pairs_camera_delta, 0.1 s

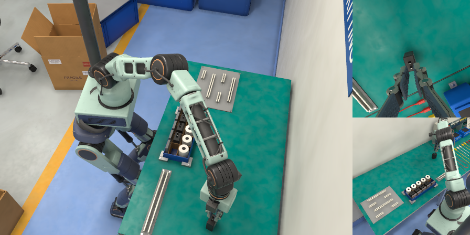R 127 324 1132, 0 62 79, 86 40 -32, 13. Base. Camera 2000, 0 -62 -79

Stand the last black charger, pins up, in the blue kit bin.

position x=+0 y=-1 z=+0 rotation rx=-0.3 ry=+0.2 rz=-0.2 grip=-1
